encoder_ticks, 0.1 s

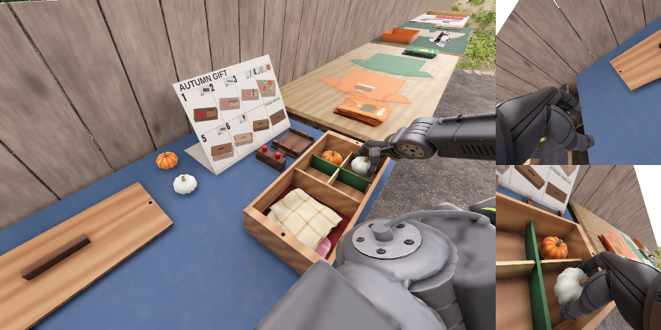R joints 50 134 -86 117 69 -23 51, 231 -620 64, 3 -2 -100, 75 -66 3, 64, tips 13 3 105, 20 81 107, 5 79 106, -9 36 47, -18 35 43. L joints 87 127 -65 138 86 -74 38, 281 457 192, 0 0 -100, -92 -40 0, 44, tips 13 -11 105, 17 -67 105, 3 -68 105, -11 -68 102, -24 -70 92. Torso joints 611. Base. Head -40 43. Camera 113 -54 487, 56 -47 -68, -64 -76 0
2617,3570,1073,3384,2829,1788,2627,64,13,3,105,20,81,107,5,79,106,-9,36,47,-18,35,43,3041,3491,1306,3621,3026,1207,2477,44,13,-11,105,17,-67,105,3,-68,105,-11,-68,102,-24,-70,92,611,0,0,2048,1591,2536

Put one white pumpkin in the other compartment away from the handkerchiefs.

2629,3561,1058,3381,2803,1788,2643,49,14,16,106,19,77,107,5,77,106,-9,35,47,-18,35,43,3041,3491,1306,3621,3026,1207,2477,45,13,-11,105,17,-67,105,3,-68,105,-11,-68,102,-24,-70,92,611,0,0,2048,1591,2536
